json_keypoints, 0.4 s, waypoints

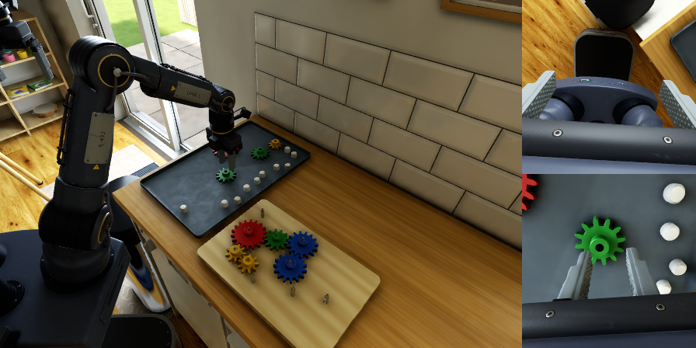R 383 -497 982, 0 -1 -100, -70 -71 1, 36. L 378 -16 1286, 0 0 -100, 0 -100 0, 110. Base. Camera -381 -611 1627, 74 1 -67, -1 -100 -2
{"right": {"points": [382.8, -495.9, 1101.9, 402.8, -477.2, 981.7, 363.3, -516.9, 982.0]}, "left": {"points": [378.0, -15.9, 1406.4, 377.8, -80.7, 1286.3, 377.9, 49.3, 1286.5]}, "base": [0.0, 0.0, 0.000]}

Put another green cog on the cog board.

{"right": {"points": [390.8, -488.4, 1086.3, 410.4, -468.5, 966.3, 371.0, -508.2, 966.3]}, "left": {"points": [377.8, -16.1, 1406.4, 377.7, -81.0, 1286.4, 377.8, 49.0, 1286.5]}, "base": [0.1, 0.0, 0.001]}
